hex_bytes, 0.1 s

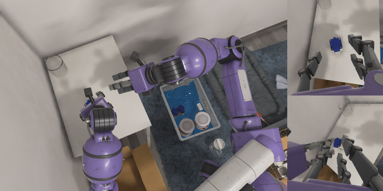R -123 822 344, -77 63 6, 54 61 58, 25. L -224 899 284, -33 84 42, 78 0 62, 78. Camera 1062, -3 94 35, 100 3 0

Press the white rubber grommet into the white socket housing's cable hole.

done
